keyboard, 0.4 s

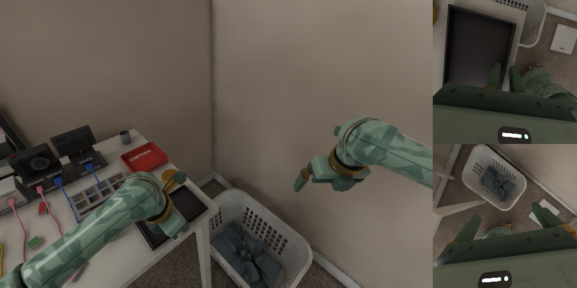R 274 428 353, 0 96 27, 100 0 1, 110. L -95 523 301, 26 93 25, 68 0 -74, 20. Base. Camera 542, 0 62 78, 100 0 0

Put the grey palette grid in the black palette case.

L> r11
